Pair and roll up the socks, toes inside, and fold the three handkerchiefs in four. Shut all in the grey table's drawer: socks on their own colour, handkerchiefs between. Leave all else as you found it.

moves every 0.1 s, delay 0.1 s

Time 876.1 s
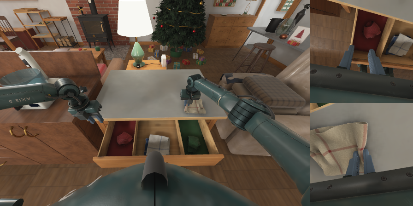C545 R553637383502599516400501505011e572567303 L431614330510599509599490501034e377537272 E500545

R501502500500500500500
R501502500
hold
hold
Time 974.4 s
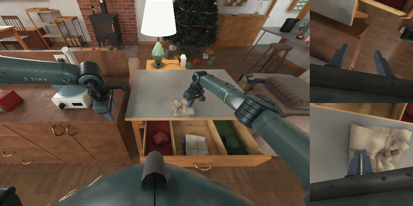C545 R555633376495600502408496462006e576565303 L453596330498598521510521403062e390520287 E500545

hold
R500504500
R500508500
R500509500
R500508500
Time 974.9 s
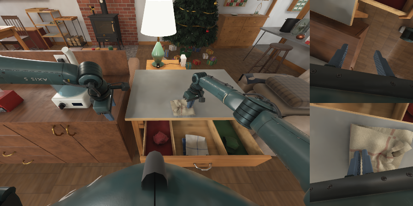C545 R555635376495600502408496462006e575565303 L453596330498598521510521403062e390520287 E500545

hold
hold
hold
hold
R497501498500500500540
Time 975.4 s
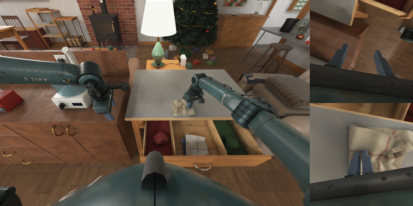C545 R555636376495600502408496462006e574566303 L453596330498598521510521403062e390520287 E500545

R493501497500500500540
R492501497500500500540
R492500497500500500540
R492500496500500500540
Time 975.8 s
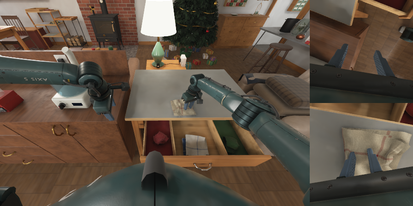C545 R552637375495600502408496462037e575567303 L453596330498598521510521403062e390520287 E500545

R492500496500500500540
R492500497500500500540
R492500497500500500540
R492500497500500500540
